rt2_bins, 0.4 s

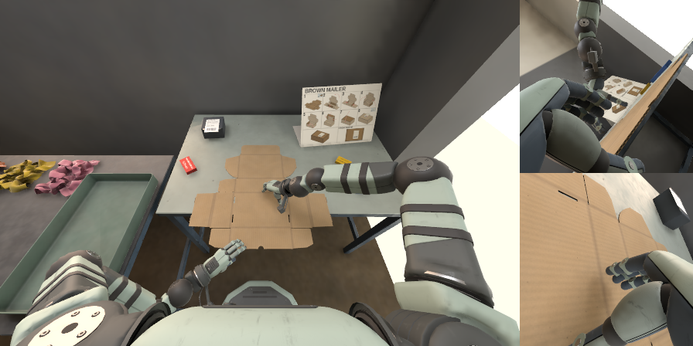R 503 -52 814, 0 1 -100, 71 70 1, 81, tips 13 -11 103, 18 89 104, 3 90 105, -11 90 102. L 280 79 800, 50 -58 -64, -40 50 -77, 62, tips 12 -2 104, 18 -76 105, 4 -77 105, -11 -77 102. Base. Head 0 52. Camera 129 1 1465, 61 0 -79, 0 -100 0

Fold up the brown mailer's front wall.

0 128 136 113 128 128 130 0 128 128 128 128 128 128 128 128 128 128 128 128 148 113 120 128 128 128 59 128 128 128 128 128 128 128 128 128 128 128 128 128 128 128 128 128
